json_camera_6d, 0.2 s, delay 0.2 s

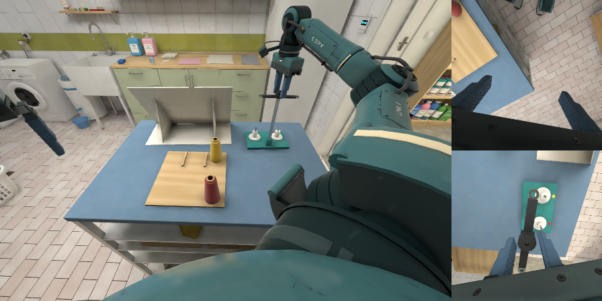R 201 -217 602, 0 74 67, -31 -64 71, 36. L -348 23 261, 0 74 67, -72 46 -52, 110. Base. Head -44 42. Camera 509, 0 -74 -67
{"right": {"position": [0.201, -0.217, 0.602], "rotation": [-0.951, 0.209, -0.228, -0.309, -0.638, 0.705], "gripper": 0.036}, "left": {"position": [-0.348, 0.023, 0.261], "rotation": [0.694, 0.481, -0.536, -0.720, 0.463, -0.517], "gripper": 0.110}, "base": [0.000, 0.000, 0.000], "head": [-0.766, 0.731]}

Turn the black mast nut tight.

{"right": {"position": [0.201, -0.217, 0.602], "rotation": [-0.265, 0.651, -0.711, -0.964, -0.175, 0.200], "gripper": 0.036}, "left": {"position": [-0.348, 0.023, 0.261], "rotation": [0.694, 0.481, -0.536, -0.720, 0.463, -0.517], "gripper": 0.110}, "base": [0.000, 0.000, 0.000], "head": [-0.765, 0.731]}
